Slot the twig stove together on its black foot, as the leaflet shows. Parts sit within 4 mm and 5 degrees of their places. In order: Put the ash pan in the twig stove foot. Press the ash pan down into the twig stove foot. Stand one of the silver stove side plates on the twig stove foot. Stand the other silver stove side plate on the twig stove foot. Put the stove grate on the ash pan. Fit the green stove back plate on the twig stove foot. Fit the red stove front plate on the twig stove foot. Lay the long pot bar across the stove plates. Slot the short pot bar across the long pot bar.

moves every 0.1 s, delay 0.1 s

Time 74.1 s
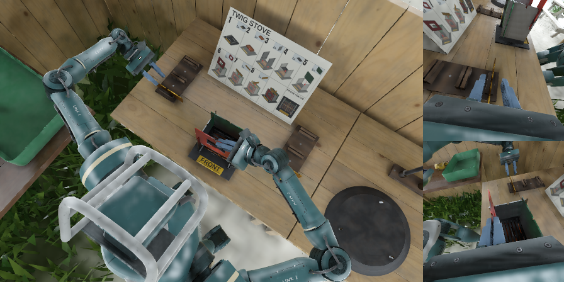C572 R504732322429557541551500586003e577708233 L447762399567558454444499417034e380705361

R500526500
R500523500
R500517500e499506500
R500512500
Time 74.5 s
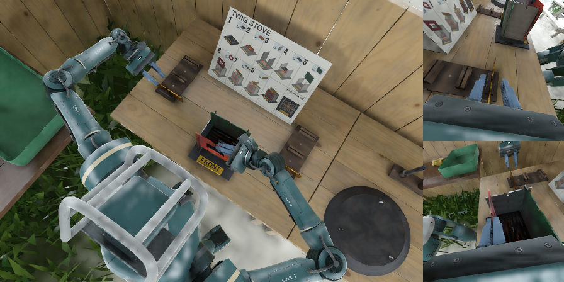C572 R504742322429557541551500586003e577714232 L447762399567558454444499417034e380705361

R500508499
R500504499
hold
hold
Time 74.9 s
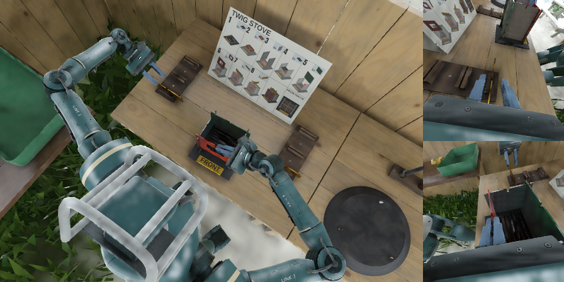C572 R504745322429557542551500586003e577715232 L447762399567558454444499417034e380705361

R500502500
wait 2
R500501500500500500531 L502509499
L504518497500500499500
R500500500 L505523496
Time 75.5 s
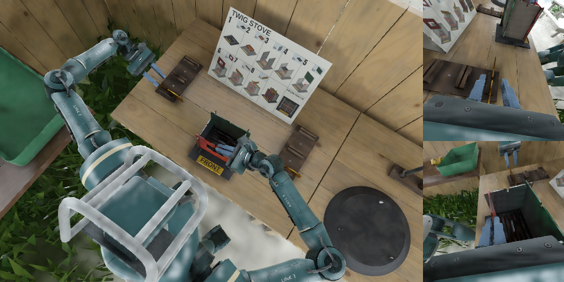C572 R504745322429557542551500586009e577715232 L447765398567558454444499417034e380705361

R500498500 L505522496
R502489499 L504518497
R506479497 L503514497500499500466
R518473494 L503507498
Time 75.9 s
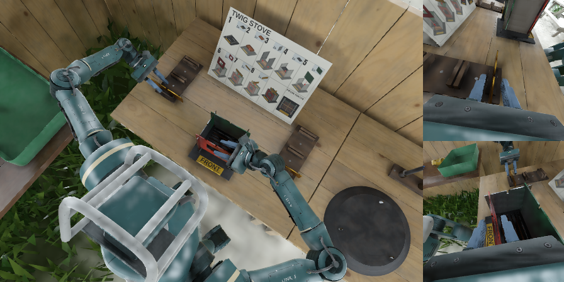C572 R505742322429557542551500586034e577714232 L449774397568557454444500417032e383706363

R532473492499501500500 L501502499
R544482490499501499500
R549495489499501499500
R550507489499501499500
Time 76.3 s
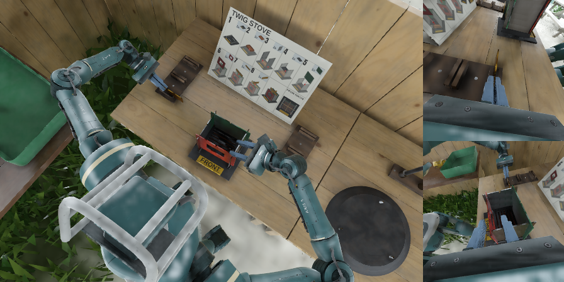C572 R520733318430558542552500585034e579710225 L450775396568557454445500417003e383707363

R549516490499501498500
R548522490499501498500e500506484
R547524490499502499500e500504488
R547526490499502499500
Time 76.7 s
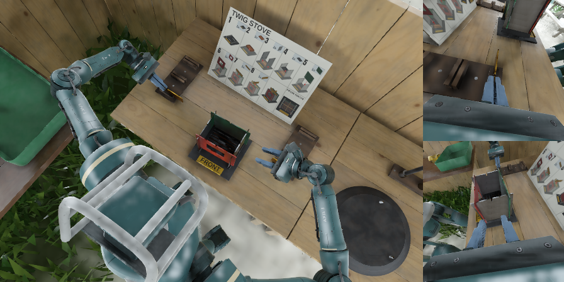C572 R542740314432560542553501585034e579713216 L450775396568557454445500417002e383707363

R546527490499501498500
R545527491499501498500
R543528491499501498500
R538525492499501498500
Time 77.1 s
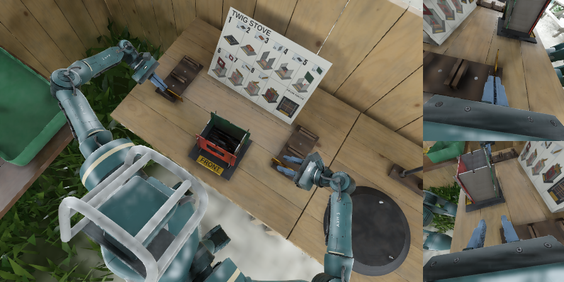C572 R562752310434562543555501583034e579716214 L450775396568557454445500417002e383707363

R533521493
R524516495499501499500
R516511496
R508505498
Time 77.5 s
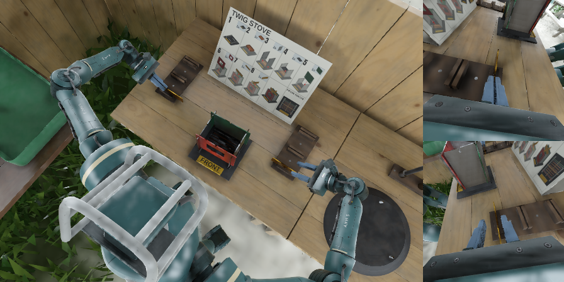C572 R575760307436563543556501583034e578719216 L450775396568557454445500417002e383707363

hold
hold
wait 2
L500489500
L501477499
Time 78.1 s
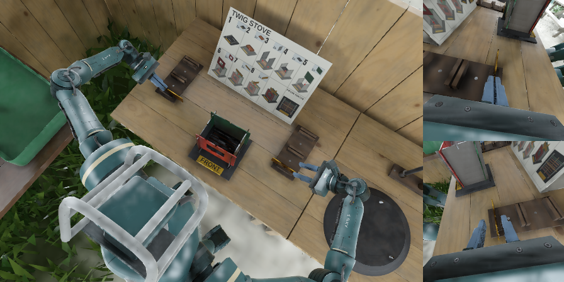C572 R577761307436564543556501583034e578719217 L450775396568557454445500417002e383707363

L505464495
L509456489
L514454484500500500500
L518454480
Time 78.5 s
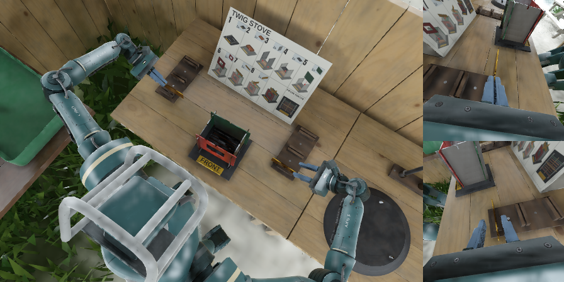C572 R577761307436564543556501583034e578719216 L452760394568558455445500417002e378704359

L520456478500499499500
L521457477
L523460474
L526465471499499500500
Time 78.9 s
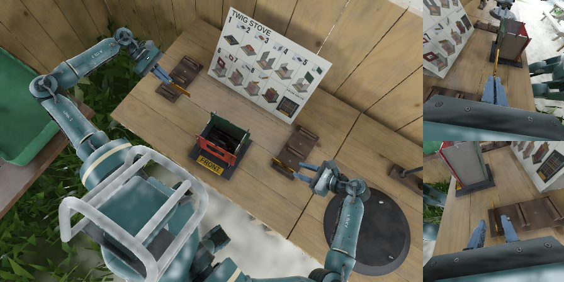C572 R577761307436564543556501583034e578719217 L461741385569557456446501416002e373703355

L530473468
L532480465
L534489463500499500500
L535496462
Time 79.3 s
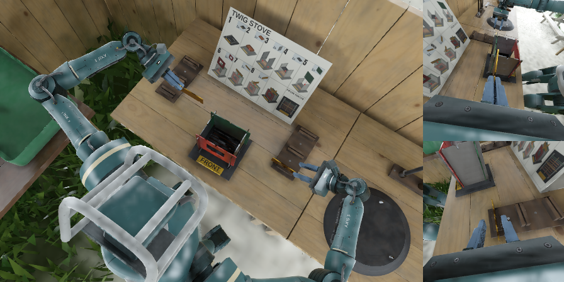C572 R577761307436564543556501583034e578719217 L475728371570557456447500415002e374702356

L535501461500499499500
L535504461499499499500
L536506462499499500500
L535507463500499500500
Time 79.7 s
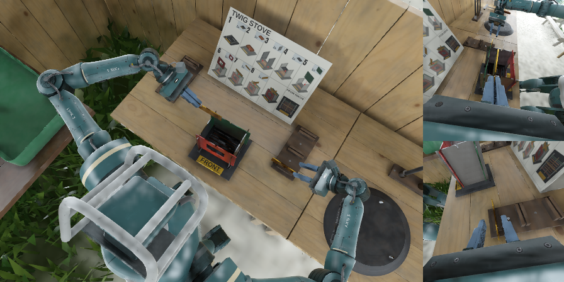C572 R577761307436564543556501583034e578719217 L489727356570557457448500415002e380702361

Re500500500 L531508466e527499516
L526508472500499500500e526497514
L519505480
L512504487
